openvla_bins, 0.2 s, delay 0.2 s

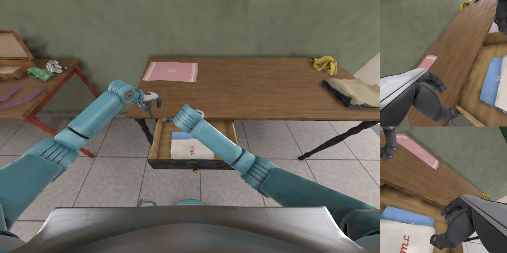R 25 4 606, 0 57 82, 44 -74 51, 50, tips 15 14 124, 21 79 125, 4 79 125. L -184 -86 668, 0 57 82, -44 74 -51, 50, tips 15 -14 125, 21 -79 125, 4 -79 125. Base. Head 0 55. Camera 1400, 0 -57 -82

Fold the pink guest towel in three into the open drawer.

128 128 128 128 128 128 132 128 128 128 128 128 128 128 128 128 128 128 128 128 128 128 131 128 128 128 128 128 128 128 128 128 135 158 122 128 128
